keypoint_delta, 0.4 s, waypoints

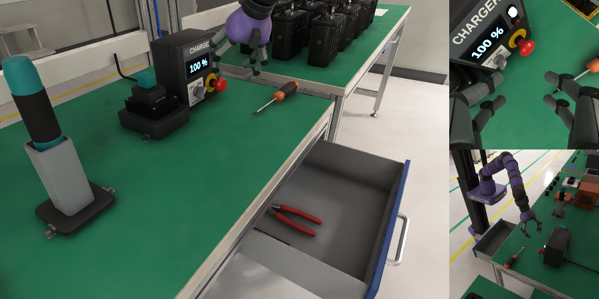R 13 237 661, -28 87 39, 95 19 26, 54, tips 18 -35 147, 18 35 146, -18 36 146, -18 -35 146. Camera 1166, -2 58 82, 100 3 0

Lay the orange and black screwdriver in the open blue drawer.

R532512525515499527528507484t500500500i500500500m500500500r500500500
